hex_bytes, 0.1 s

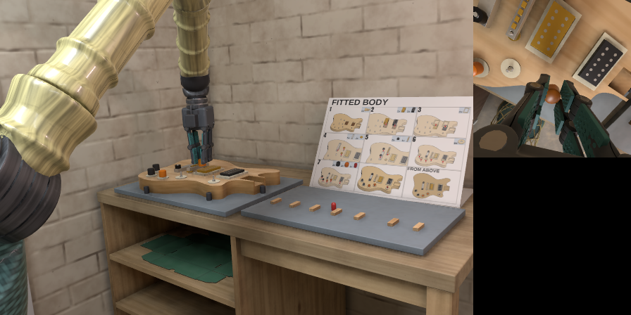R -119 250 1305, 1 100 0, 91 0 -42, 19. Camera 1257, -1 20 98, 100 6 0

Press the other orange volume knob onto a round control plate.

83C71380E800800800FF7
